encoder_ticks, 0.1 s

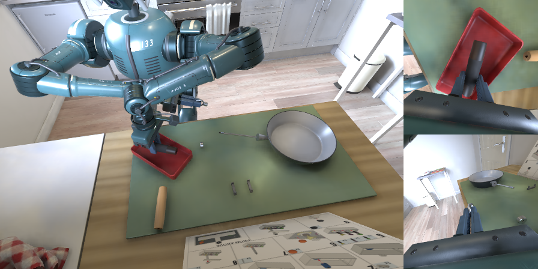R joints 101 0 -108 117 -11 -20 -72, 241 250 924, -7 96 -27, 100 8 2, 5. L joints 120 35 -116 109 111 -75 149, 418 128 880, 0 -1 -100, 99 -14 0, 25. Torso joints 257. Base. Camera 758 354 1415, -60 -11 -79, -13 99 -4
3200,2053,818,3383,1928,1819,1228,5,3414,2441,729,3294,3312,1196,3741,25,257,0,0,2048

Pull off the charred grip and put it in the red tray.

3200,2053,818,3384,1927,1818,1228,0,3389,2435,717,3299,3285,1221,3754,0,257,0,0,2048
